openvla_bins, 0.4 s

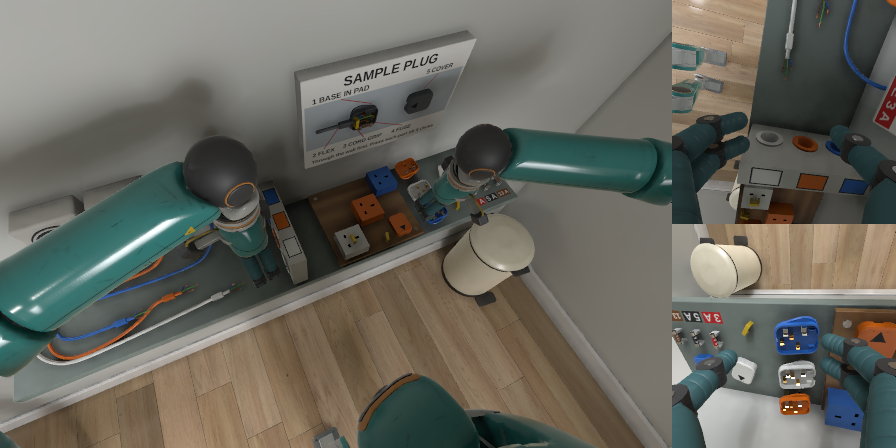R 226 -45 680, 10 24 97, -90 44 -2, 75, tips 0 -51 145, 12 41 147, -12 41 147. L -141 49 542, -11 43 89, -55 -78 31, 73, tips 0 51 146, 12 -39 142, -12 -38 141. Base. Camera 633, 5 -48 -88

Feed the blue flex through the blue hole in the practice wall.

126 128 129 128 128 128 115 128 136 128 128 128 128 128 128 128 61 157 127 124 141 149 87 128 118 117 128 140 124 128 138 125 128 128 128
